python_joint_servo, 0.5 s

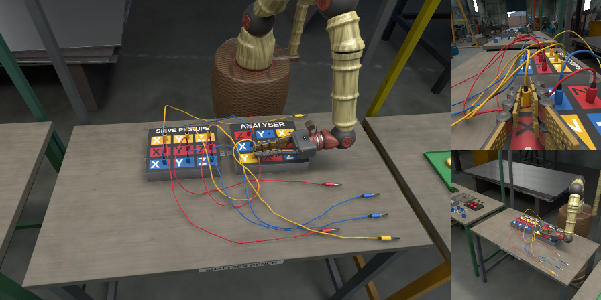R joints -22 35 40 84 -66 88 -20, 539 -63 81, 0 -98 -18, -100 0 0, 13. Torso joints 184. Base. Camera 1162 -270 809, -66 10 -75, 11 99 3
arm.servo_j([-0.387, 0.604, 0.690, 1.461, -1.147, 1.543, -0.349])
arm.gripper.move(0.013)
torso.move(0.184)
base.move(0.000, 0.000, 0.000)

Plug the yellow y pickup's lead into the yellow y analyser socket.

arm.servo_j([-0.386, 0.577, 0.724, 1.450, -1.145, 1.537, -0.353])
arm.gripper.move(0.024)
